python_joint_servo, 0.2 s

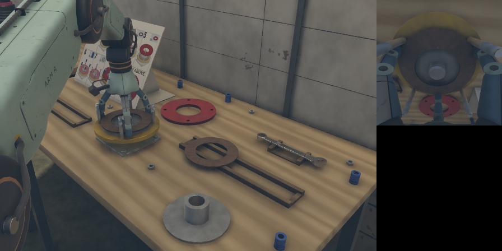R joints -21 61 48 -3 64 -15, 621 246 69, 0 0 -100, 79 61 0, 142, tips 0 -83 145, 68 36 147, -69 36 147. Torso joints 285. Base. Camera -141 -288 544, 80 35 -48, 40 -92 0
arm.servo_j([-0.368, 1.071, 0.831, -0.054, 1.122, -0.267])
arm.gripper.move(0.142)
arm.move_thumb(0.000, -0.083, 0.145)
arm.move_index(0.068, 0.036, 0.147)
arm.move_middle(-0.069, 0.036, 0.147)
torso.move(0.285)
base.move(0.000, 0.000, 0.000)

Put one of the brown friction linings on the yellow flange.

arm.servo_j([-0.369, 1.070, 0.831, -0.055, 1.123, -0.266])
arm.move_thumb(0.000, -0.085, 0.145)
arm.move_index(0.070, 0.038, 0.147)
arm.move_middle(-0.071, 0.038, 0.147)
